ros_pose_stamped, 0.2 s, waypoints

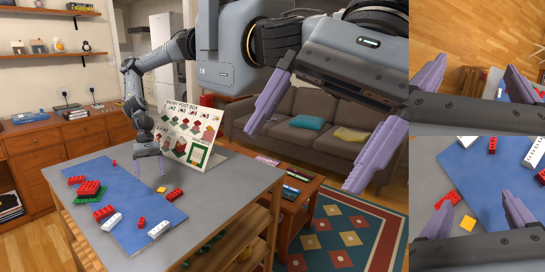R 318 -79 101, 13 59 -80, 98 -21 0, 79. L 325 531 452, 59 -3 -80, 38 -87 32, 94. Base. Camera 508 658 551, -46 -80 -38, -86 51 -2
right_pose: {position: {x: 0.3178, y: -0.0793, z: 0.1013}, orientation: {x: -0.736, y: -0.598, z: -0.248, w: 0.198}}
right_gripper: {position: 0.0786}
left_pose: {position: {x: 0.3248, y: 0.5314, z: 0.4516}, orientation: {x: 0.919, y: 0.240, z: 0.299, w: 0.095}}
left_gripper: {position: 0.0940}
base: {forward: 0.0000, left: 0.0000, turn_left: 0.000}

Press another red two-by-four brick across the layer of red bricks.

right_pose: {position: {x: 0.2592, y: -0.0507, z: 0.0813}, orientation: {x: -0.589, y: -0.746, z: -0.193, w: 0.244}}
left_pose: {position: {x: 0.3249, y: 0.5313, z: 0.4516}, orientation: {x: 0.919, y: 0.240, z: 0.299, w: 0.095}}
base: {forward: -0.0003, left: 0.0000, turn_left: 0.000}
